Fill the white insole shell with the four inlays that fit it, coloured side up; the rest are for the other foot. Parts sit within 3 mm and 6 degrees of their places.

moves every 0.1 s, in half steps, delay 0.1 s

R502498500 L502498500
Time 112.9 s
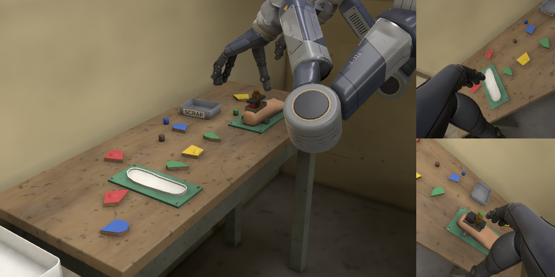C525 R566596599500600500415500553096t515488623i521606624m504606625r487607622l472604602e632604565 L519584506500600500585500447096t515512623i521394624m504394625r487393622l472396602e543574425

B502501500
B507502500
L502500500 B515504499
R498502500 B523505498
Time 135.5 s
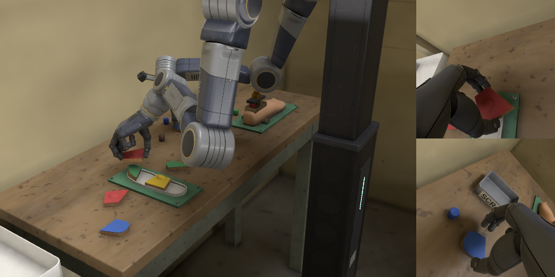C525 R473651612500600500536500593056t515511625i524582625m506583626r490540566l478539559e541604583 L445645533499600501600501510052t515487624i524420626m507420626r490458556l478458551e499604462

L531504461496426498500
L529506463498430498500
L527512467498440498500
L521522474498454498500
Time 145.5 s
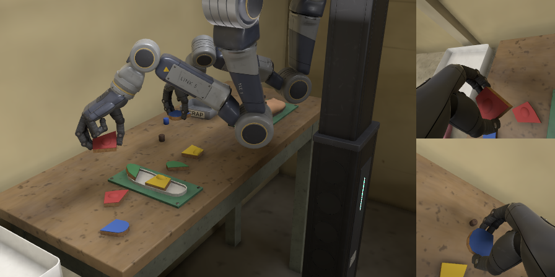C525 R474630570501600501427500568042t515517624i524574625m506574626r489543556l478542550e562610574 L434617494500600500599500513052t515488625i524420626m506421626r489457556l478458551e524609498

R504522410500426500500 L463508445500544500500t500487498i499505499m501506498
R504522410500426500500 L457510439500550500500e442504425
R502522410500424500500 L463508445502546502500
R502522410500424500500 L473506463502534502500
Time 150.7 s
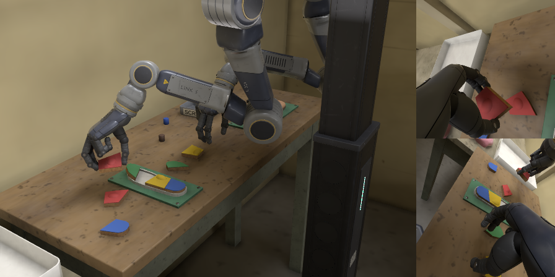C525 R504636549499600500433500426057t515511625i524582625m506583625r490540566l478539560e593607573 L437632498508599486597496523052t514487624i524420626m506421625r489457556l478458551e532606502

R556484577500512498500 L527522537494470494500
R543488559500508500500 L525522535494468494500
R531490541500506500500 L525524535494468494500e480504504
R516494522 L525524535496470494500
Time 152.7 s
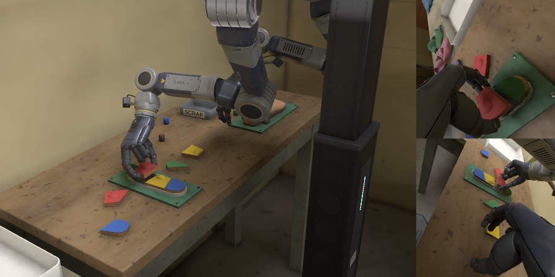C525 R518632569500600500425499433057t515511625i524582625m506583625r490540566l478539560e605602567 L453650522530594487562491578052t515487624i524420626m506421625r489457556l478458551e528601521

hold
L502500498500498502500
L502502498500496502500
L502508496
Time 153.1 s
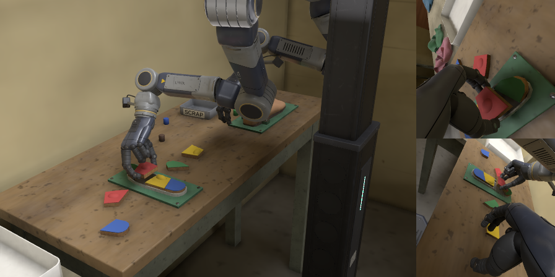C525 R518632569500600500425499433057t515511625i524582625m506583625r490540566l478539560e605602567 L453650522530595487561492579052t515487624i524420626m506421625r489457556l478458551e528600521

L502512498
L502514498
L500512498
L500508498
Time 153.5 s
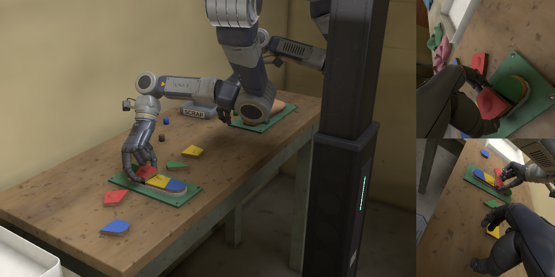C525 R518632569500600500425499433057t515511625i524582625m506583625r490540566l478539560e605602567 L453653522529595487561492579052t514487624i524420625m506421625r489457556l478458551e528601521

L502510500502500500500
R500500498
hold
hold
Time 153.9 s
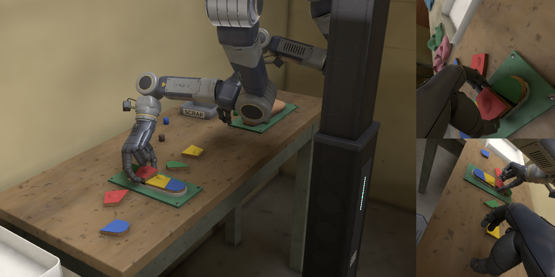C525 R518632569499600500425499433057t515511625i524582625m506583625r490540566l478539560e605602567 L453653522528595487561493579052t514488624i523420625m506421625r489457556l478458551e528601521

L502510498t501490499i500503500m500504499
Lt500497500i500501500m500501500
Lt500501500i500499500m500499500
Lt500502500i500497500m500498500
L502506498t500502500i501496500m500496500
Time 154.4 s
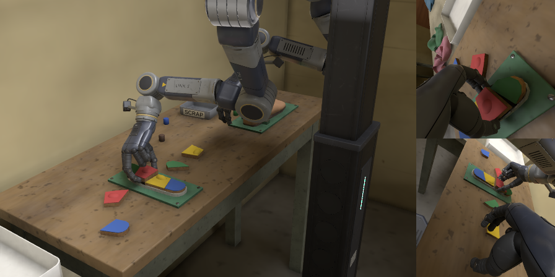C525 R518632569499600500425499433057t515511625i524582625m506583625r490540566l478539560e605602567 L453653522528595487561493579054t514489624i523420625m506421625r489457556l478458551e528601520

L502500498t500503500i501494501m500495500
L502484498502500500500t501505500i501491501m500493500r500501502l500502504
L504464496504500506500t501503500i501490501m500495500r500502506l500501503
L506448496510498522500i501496500r500501504l501502506
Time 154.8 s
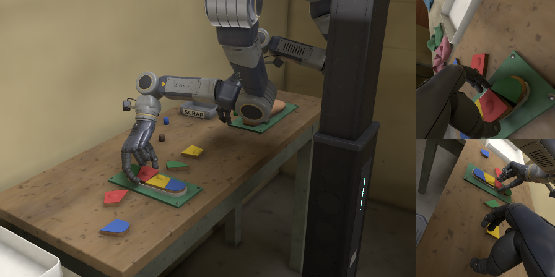C525 R518632569500600500425499433057t515511625i524582625m506583625r490540566l478539560e605602567 L453652522528595487561492579063t514493624i523415625m506415625r489457557l478459551e529601521

L510442496517498538500i500501500
L510452496517498538500i500502500r500500502l500500503
L506466496513498528500l500500502
L502484498506500514500r500500502
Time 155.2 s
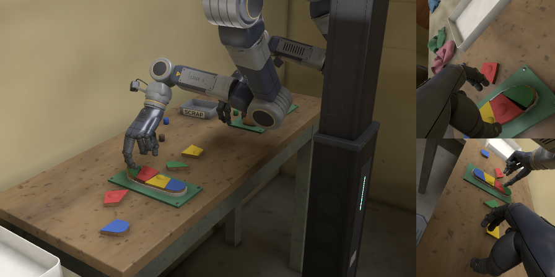C525 R518632569499600500425499433057t515511625i524582625m506583625r490540566l478539560e605602567 L454640522504600499561499579068t515495624i524412626m506412625r490459562l478460557e539602509

Lr500500502l501501502
Lr500500502l501500501
Lr500500502l501500501
Le494504492
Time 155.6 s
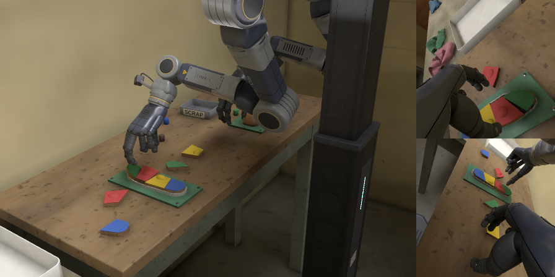C525 R518632569500600500425499433057t515511625i524582625m506583625r490540566l478539560e605602567 L454639522500600500561500579067t515495624i524412626m506412625r490459564l479461559e539602508

Lr500501501e479516470
Le463526449
Lr500501501e451528441
Le447524441
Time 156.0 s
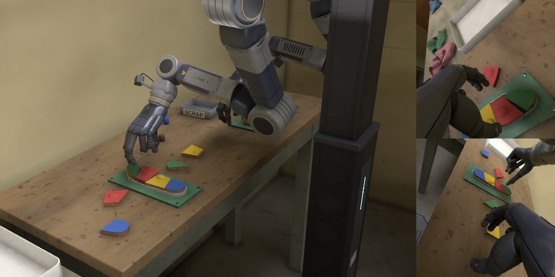C525 R518632569500600500425499433057t515511625i524582625m506583625r490540566l478539560e605602567 L454639522500600500561500579067t515495624i524412626m506412625r490460565l479461559e535605502

Le445518445
Le445512449
L502498498500500500500e447508455
Le457506467
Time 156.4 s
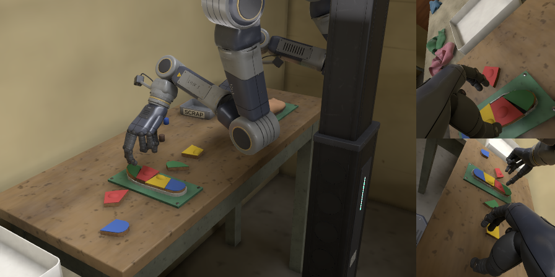C525 R518632569500600500425499433057t515511625i524582625m506583625r490540566l478539560e605602567 L454639522500600500561500579067t515495624i524412626m506412625r490460566l479461559e524609490

hold
Le484500488
hold
hold
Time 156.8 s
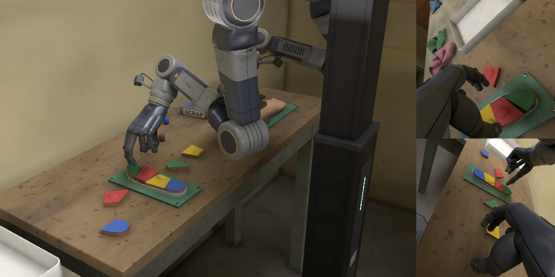C525 R518632569500600500425499433057t515511625i524582625m506583625r490540566l478539560e605602567 L454639522500600500561500579067t515495624i524412626m506412625r490460566l479461559e517610485

hold
hold
L502500500
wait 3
Le492500494
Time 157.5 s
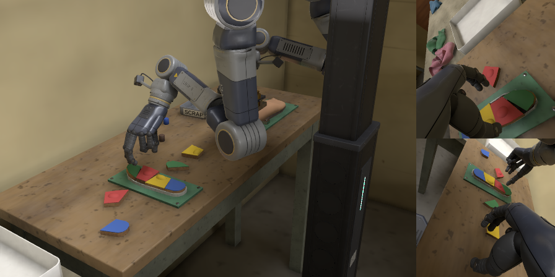C525 R518632569500600500425499433057t515511625i524582625m506583625r490540566l478539560e605602567 L454639522500600500561500579067t515495624i524412626m506412625r490460566l479461559e517610484

hold
hold
L498514498t500504501i500495500m500495500
L498532498e506500494
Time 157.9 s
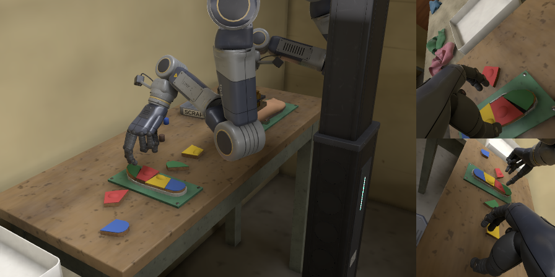C525 R518632569500600500425499433057t515511625i524582625m506583625r490540566l478539560e605602567 L454639522500600500561500579067t515495624i524412626m506412625r490460566l479461559e516610484

L498544500t500503500
L500556502
L500550500
L500534498
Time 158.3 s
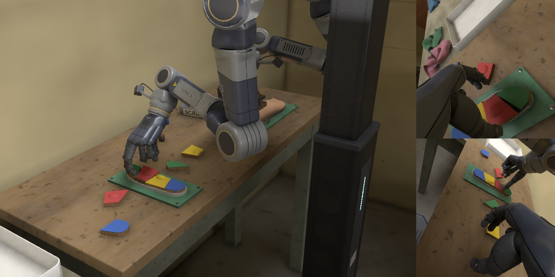C525 R518632569500600500425499433057t515511625i524582625m506583625r490540566l478539560e605602567 L453650522500600500561500579076t515498624i524407626m506408625r490460566l479461559e518610483

L500520496
L498510494
L498504492
L496502492
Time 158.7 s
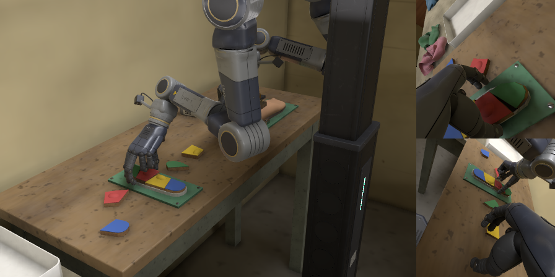C525 R518632569500600500425499433057t515511625i524582625m506583625r490540566l478539560e605602567 L452654522500600500561500579076t515498624i524407626m506408625r490460566l479461559e518610482

L496500492
L496500492
L498498494
L500498496
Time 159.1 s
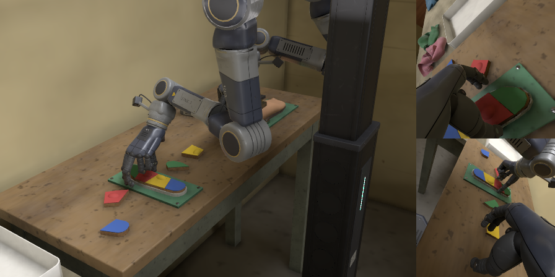C525 R518632569500600500425499433057t515511625i524582625m506583625r490540566l478539560e605602567 L451654520500600500561500579077t515499624i524407626m506408625r490460566l479461559e519610482

L502498498
L502494502
L500478508
L488462510
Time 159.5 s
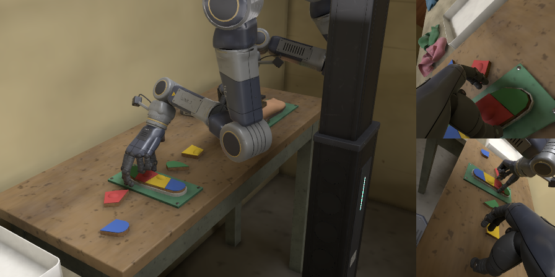C525 R518632569500600500425499433057t515511625i524582625m506583625r490540566l478539560e605602567 L451653520500600500561500579077t515499624i524407626m506408625r490460566l479461559e519610482

L452468511
L418484512
L404496510
L408504508
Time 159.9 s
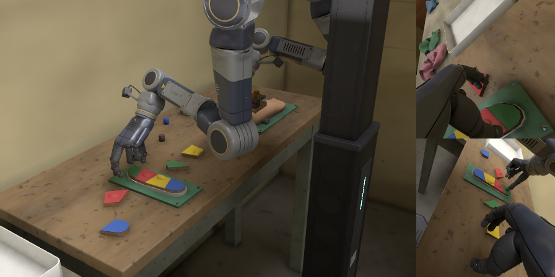C525 R518632569499600500425499433057t515511625i524582625m506583625r490540566l478539560e605602567 L442648523500600500561500579076t515499624i524407626m506408625r490460566l479461559e510610487

L440518503
L472528501
L494522498
hold
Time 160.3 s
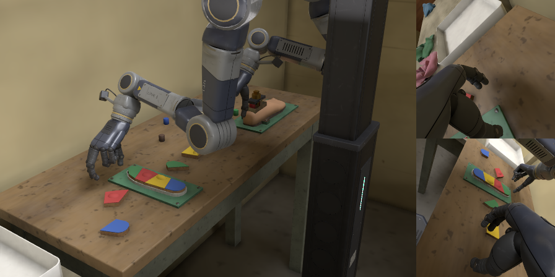C525 R518632569500600500425500433057t515511625i524582625m506583625r490540566l478539560e605602567 L427651524501600500561500579076t515499624i524407626m506408625r490460566l479461559e500609491

hold
hold
L502480500
L502458498
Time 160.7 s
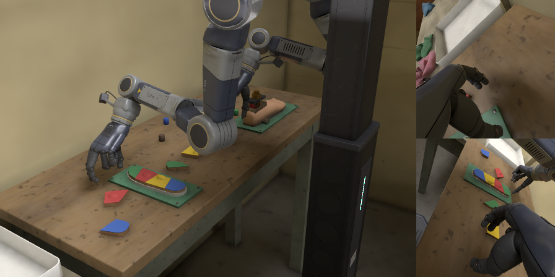C525 R518632569500600500425499433057t515511625i524582625m506583625r490540566l478539560e605602567 L427652524500600500561500579076t515499624i524407626m506408625r490460566l479461559e500609491

L504438488
L506428478
L507430470
L507436466
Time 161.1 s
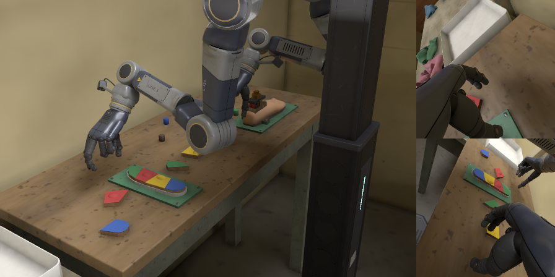C525 R518632569500600500425499433057t515511625i524582625m506583625r490540566l478539560e605602567 L428640522500600500561500579076t515499624i524407626m506408625r490460566l479461559e500609491

L507450470
L506464478
L504482488
L502494496
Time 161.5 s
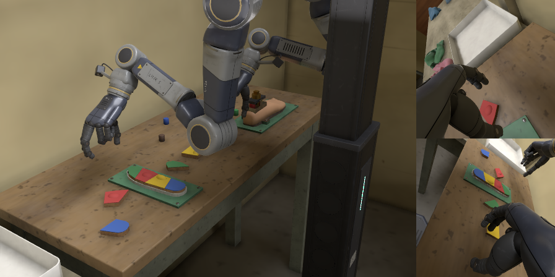C525 R518632569500600500425499433057t515511625i524582625m506583625r490540566l478539560e605602567 L429629515500600500561500579076t515499624i524407626m506408625r490460566l479461559e500609490

hold
hold
hold
hold
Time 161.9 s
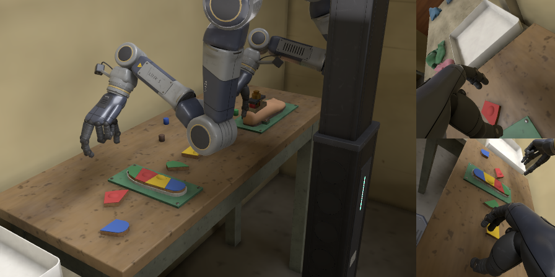C525 R518632569500600500425499433057t515511625i524582625m506583625r490540566l478539560e605602567 L429629515500600500561500579076t515499624i524407626m506408625r490460566l479461559e500609490

hold
hold
hold
hold
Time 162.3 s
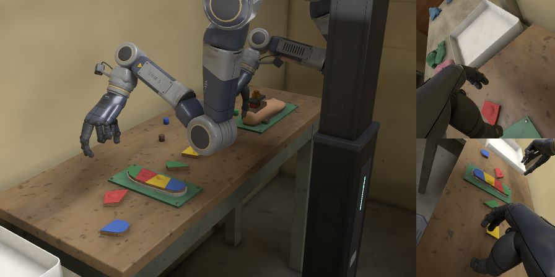C525 R518632569500600500425499433057t515511625i524582625m506583625r490540566l478539560e605602567 L429629515500600500561500579076t515499624i524407626m506408625r490460566l479461559e500609490

done
